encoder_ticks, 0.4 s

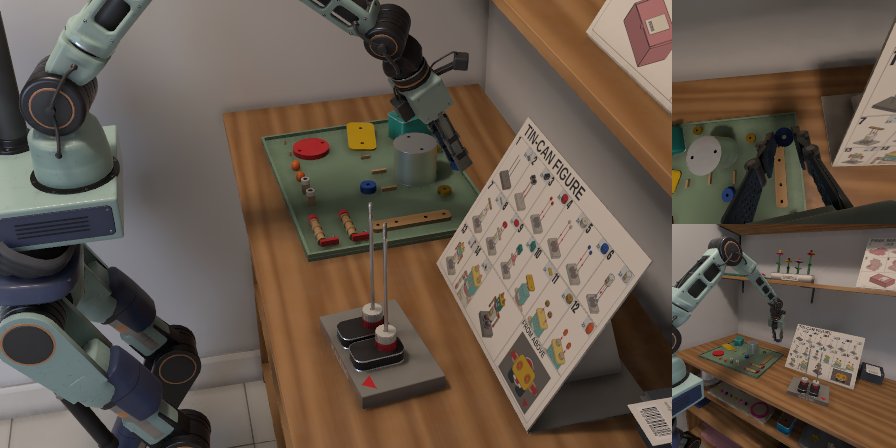R joints 11 35 0 93 22 28 -40, 679 -71 158, 45 10 -89, 22 -98 0, 28. Torso joints 345. Base. Camera 222 -1551 1012, 14 83 -54, 98 -18 -4
2170,2448,2050,3103,2299,2372,1588,28,345,0,0,2048

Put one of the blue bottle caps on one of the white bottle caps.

2253,2342,2047,3139,2301,2460,1538,0,345,0,0,2048
